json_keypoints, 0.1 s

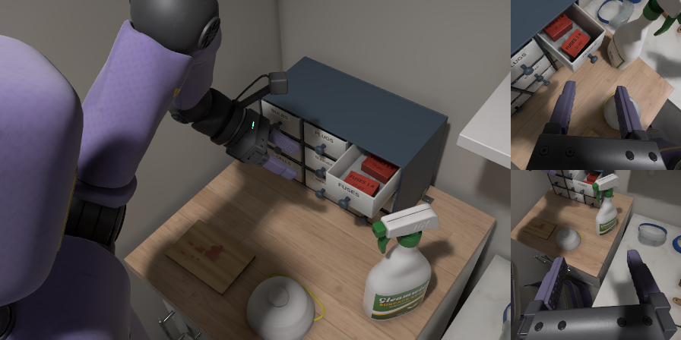R 293 -83 382, 28 84 -47, 96 -28 8, 68. L 279 332 264, 74 -15 -66, -16 -99 5, 44. Camera 250 -169 822, -3 66 -75, 99 -6 -10
{"right": {"points": [259.6, -183.3, 438.1, 250.8, -70.7, 378.3, 335.1, -95.0, 384.9]}, "left": {"points": [190.5, 350.4, 342.9, 273.8, 300.6, 265.5, 284.2, 363.7, 262.5]}}

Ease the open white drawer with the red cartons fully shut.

{"right": {"points": [259.7, -183.5, 437.9, 250.8, -70.8, 378.2, 335.2, -95.0, 384.9]}, "left": {"points": [215.2, 320.7, 320.7, 300.6, 283.9, 238.3, 301.3, 347.9, 235.4]}}
